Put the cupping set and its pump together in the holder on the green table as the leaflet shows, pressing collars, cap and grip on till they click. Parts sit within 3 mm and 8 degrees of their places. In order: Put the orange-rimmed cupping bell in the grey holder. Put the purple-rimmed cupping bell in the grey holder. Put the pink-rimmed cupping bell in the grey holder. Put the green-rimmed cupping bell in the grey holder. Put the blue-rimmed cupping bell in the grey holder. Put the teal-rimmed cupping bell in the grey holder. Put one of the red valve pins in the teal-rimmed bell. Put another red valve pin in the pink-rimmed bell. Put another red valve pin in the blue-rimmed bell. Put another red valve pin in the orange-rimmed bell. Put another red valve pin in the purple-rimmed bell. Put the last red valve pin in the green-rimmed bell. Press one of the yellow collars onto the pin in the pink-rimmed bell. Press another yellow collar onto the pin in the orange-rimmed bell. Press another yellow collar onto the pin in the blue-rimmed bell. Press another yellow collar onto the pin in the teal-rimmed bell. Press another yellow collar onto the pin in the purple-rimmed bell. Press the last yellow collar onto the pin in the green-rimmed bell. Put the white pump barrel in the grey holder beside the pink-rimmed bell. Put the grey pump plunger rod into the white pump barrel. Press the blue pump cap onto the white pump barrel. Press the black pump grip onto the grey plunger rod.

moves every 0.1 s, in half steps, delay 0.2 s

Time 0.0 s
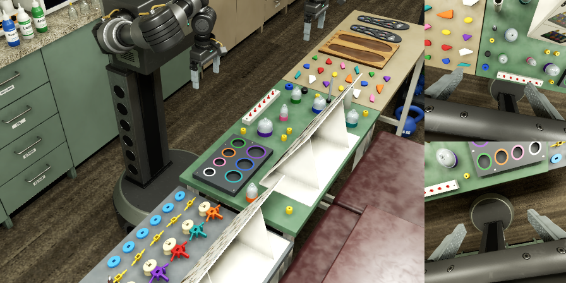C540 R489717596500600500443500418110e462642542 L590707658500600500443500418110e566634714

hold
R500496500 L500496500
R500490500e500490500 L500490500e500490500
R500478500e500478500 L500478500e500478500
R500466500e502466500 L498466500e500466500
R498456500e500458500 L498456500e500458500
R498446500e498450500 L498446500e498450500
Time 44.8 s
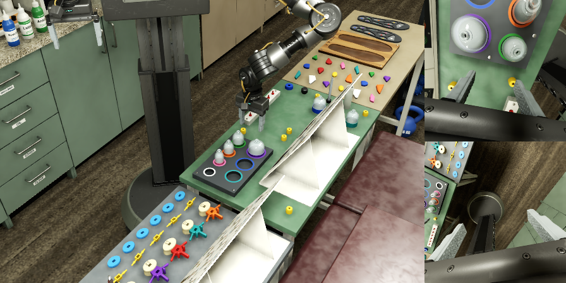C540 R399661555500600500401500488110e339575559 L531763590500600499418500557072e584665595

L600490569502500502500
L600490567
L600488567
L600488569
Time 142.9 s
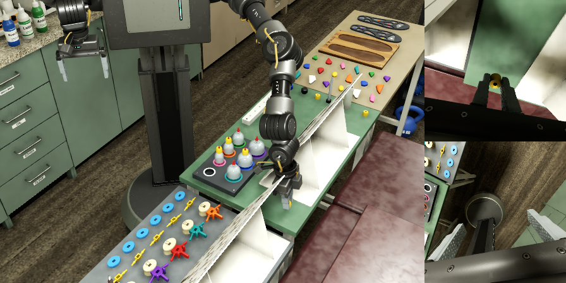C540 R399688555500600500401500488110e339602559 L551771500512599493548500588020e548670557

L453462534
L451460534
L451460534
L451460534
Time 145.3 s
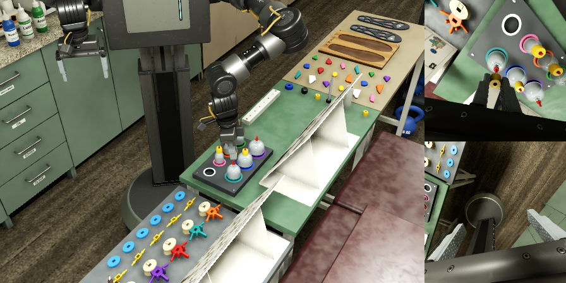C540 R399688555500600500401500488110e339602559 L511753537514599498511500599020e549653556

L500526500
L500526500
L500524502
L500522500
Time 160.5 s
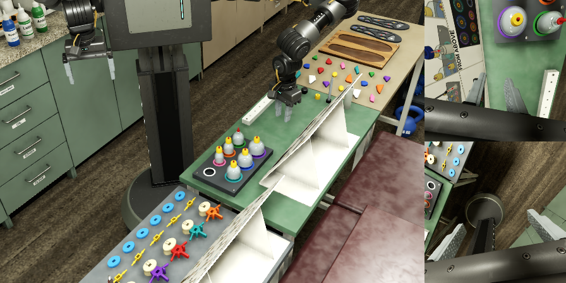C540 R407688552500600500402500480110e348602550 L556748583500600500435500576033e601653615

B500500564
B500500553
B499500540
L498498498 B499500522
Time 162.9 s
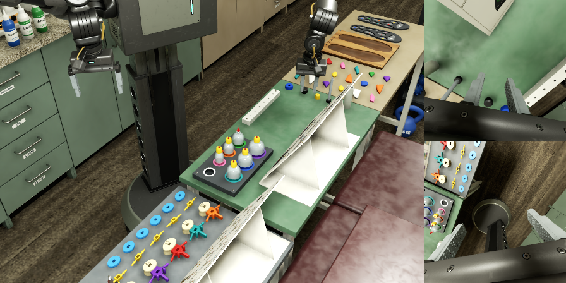C540 R412688534501600501400501493110e351606537 L588758638500600499401500513037e604656687

L554542570500458500500
L542544558500466498500
L529544540500476498500
L513530520500488500500
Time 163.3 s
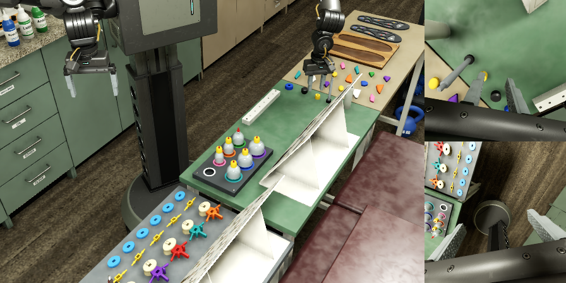C540 R411688533500600500400500497110e350607537 L599767653500600500402500481037e600657700

L505514507
hold
hold
hold
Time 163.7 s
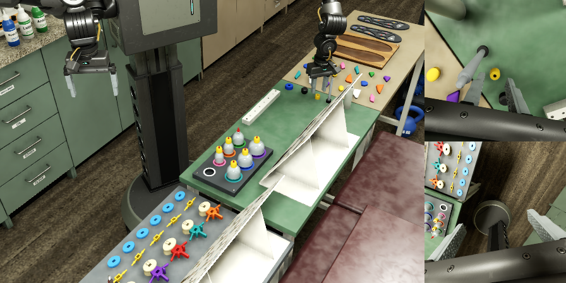C540 R411688533500600500400500497110e350607537 L602772656500600500404500474037e600658700

hold
L500514500500500498493
L500530500
L500540500500500500500
L502536500
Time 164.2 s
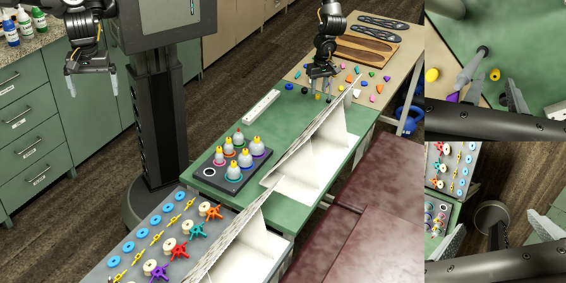C540 R411688533500600500400500497110e350607537 L602773657500600500404500474036e600658699

L500526500
L500514500
hold
hold
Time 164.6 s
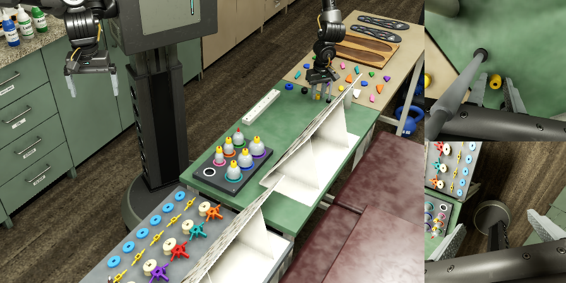C540 R411688533500600500400500497110e350607537 L602779656500600500404500474030e601661695

hold
L500500502500500500480
hold
hold
hold
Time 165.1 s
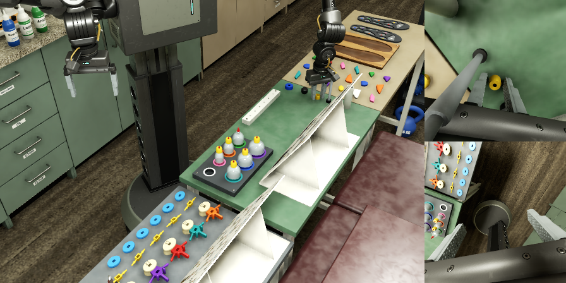C540 R411688533500600500400500497110e350607537 L602780656500600500404500474026e601661695

L498486498
L498460498
L486434486500504500500
L467420471500510500500
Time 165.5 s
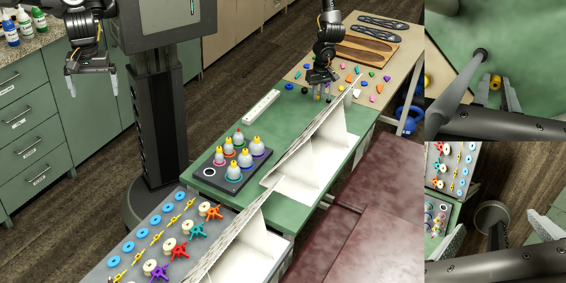C540 R411688533500600500400500497110e350607537 L602778656500600500404500474019e601660696

L443430448500516500500
L424452431500522500500
L413474421502526500500
L410482415500526500500
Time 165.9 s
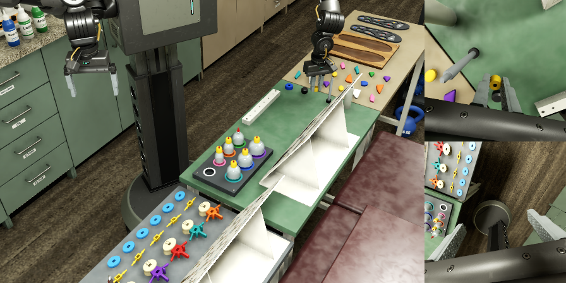C540 R411688533500600500400500497110e350607537 L597766652500600499402500479019e600657699

L408482415500526502500e524510385
L410480417500526502500e518508374
L410480419500528500500
L408482417500528500500
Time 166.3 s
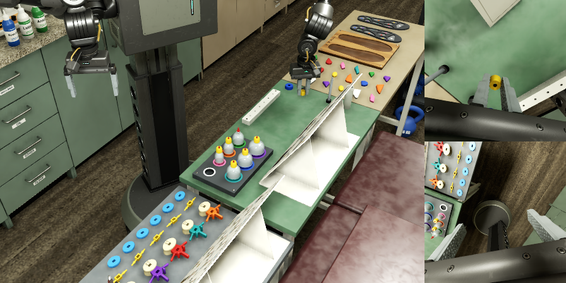C540 R411688533500600500400500497110e350607537 L580762637500600499400500495019e604660683

L408482417500526500500
L408482417500526500500
L408480419500526500500e467500343
L408480417500528500500e455494343
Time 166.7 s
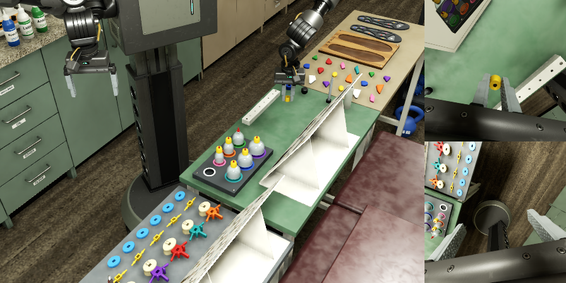C540 R411688533500600500400500497110e350607537 L563758622500600499401500513019e605662656

L408480415500528500500e443480343
L408482417500526500500e428472349
L408480417500526500500e424468362
L408480419500526502500
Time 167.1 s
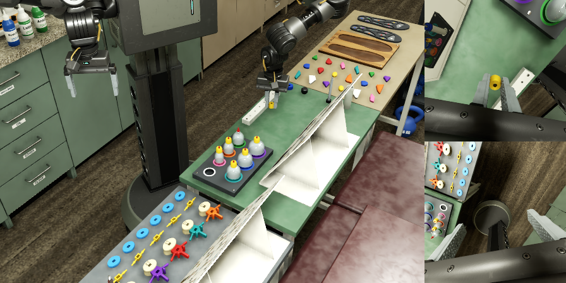C540 R411688533500600500400500497110e350607537 L546755606500600499405500530019e597661627

L408482419500526502500
R500500502 L410482419500526500500
L422492429500524500500
L441508449500518500500
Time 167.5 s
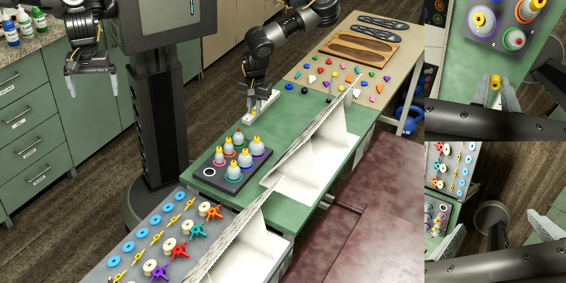C540 R410688533500600500400500497110e350607537 L528751591500600500411500546019e582657603

L465518471498510500500
L486512488
hold
hold
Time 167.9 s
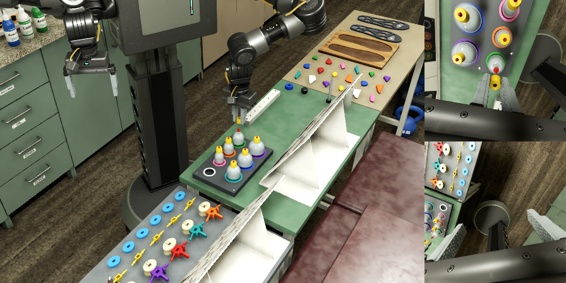C540 R410688532500600500400500497110e350607537 L516752580500600500418500557019e570658592

L500500500
L500504500
L500518500
L500532502
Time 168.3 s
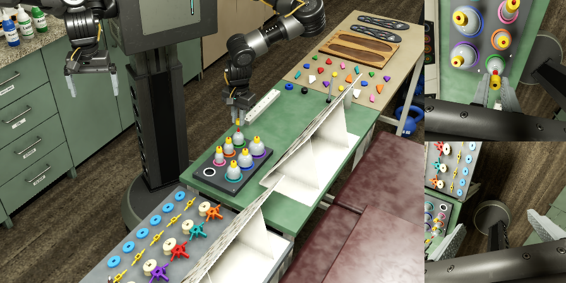C540 R411688533500600500400500497110e350607537 L516752580500600499418500557019e570658592

L500536502
L500532502
L500530500e496520501
L500530500e496518501
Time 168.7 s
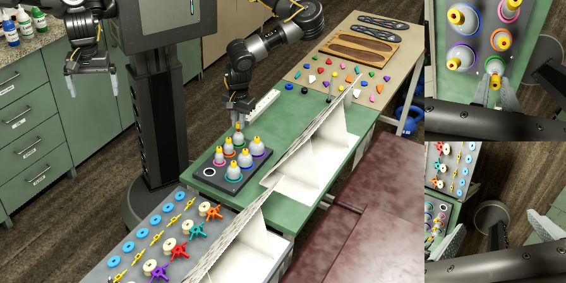C540 R411688533500600500400500497110e350607537 L516757580500600499418500557019e569662592

L500526500
L500522500
hold
hold
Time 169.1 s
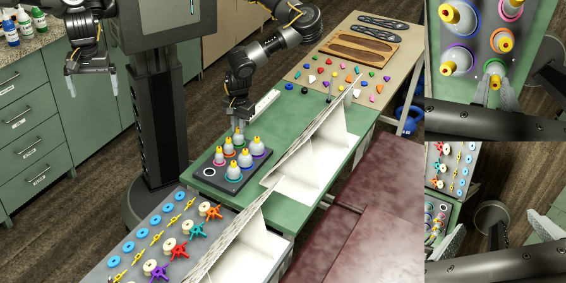C540 R410688533500600500400500497110e350607537 L516762580500600499418501557019e569666592

L500500500
L500490500
hold
hold
